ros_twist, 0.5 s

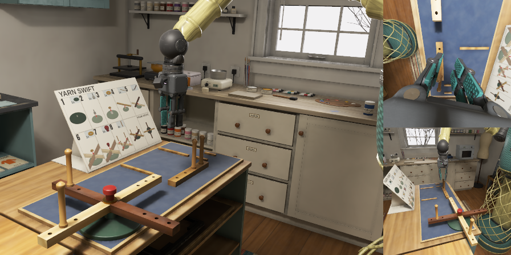R 730 -204 214, 1 0 -100, 84 -55 0, 29. Base. Camera 377 867 525, 25 -93 -28, -96 -27 4

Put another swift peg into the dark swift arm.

twist: {linear: {x: -0.113, y: -0.158, z: -0.078}, angular: {x: 0.01, y: -0.01, z: 0.00}}
gripper: {position: 0.029}
cmd_vel: {linear: {x: 0.000, y: 0.000}, angular: {z: 0.000}}
